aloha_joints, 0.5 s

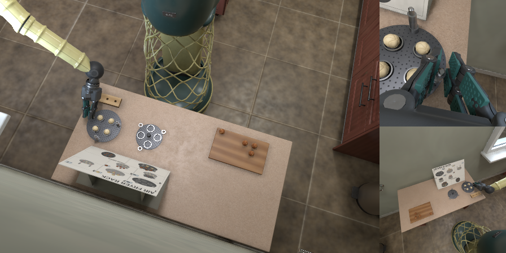R joints 104 60 32 131 7 63 118, 619 -334 66, 71 -11 -70, -16 -99 0, 16. Torso joints 814. Camera 1051 211 1442, -32 -3 -95, -18 98 3
[1.807, 1.043, 0.561, 2.289, 0.125, 1.094, 2.059, 0.14, 0.814]

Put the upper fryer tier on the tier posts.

[1.822, 1.046, 0.557, 2.294, 0.143, 1.091, 2.047, 0.26, 0.814]
